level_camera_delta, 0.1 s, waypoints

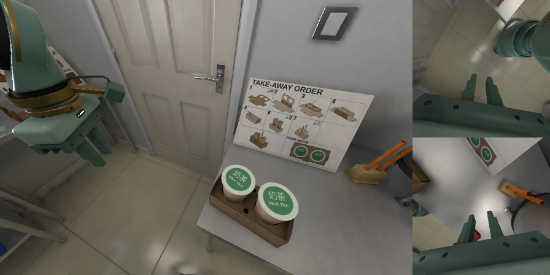R 509 258 196, -1 100 0, 79 1 62, 28. L -224 231 185, 0 100 1, 5 1 -100, 22. Base. Camera 488, 0 69 72, 100 0 0

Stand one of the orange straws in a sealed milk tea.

R540500550 L500500499 B499500500
